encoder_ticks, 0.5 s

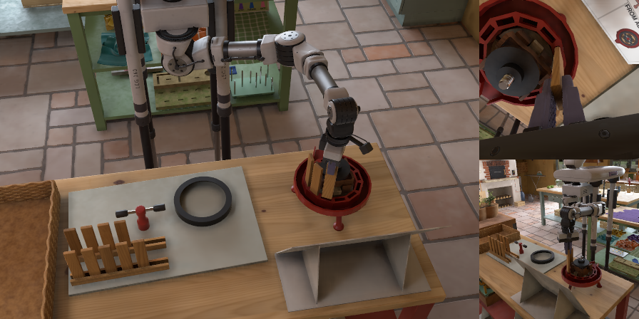R joints -78 100 84 74 82 98 -58, 705 387 239, 1 0 -100, 87 -50 1, 9. Torso joints 676. Base. Camera 1698 -50 1439, -66 11 -74, 16 99 0
1164,3188,3003,2893,2978,3164,1391,9,676,0,0,2048

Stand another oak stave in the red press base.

1166,3179,3014,2897,2985,3159,1388,0,676,0,0,2048
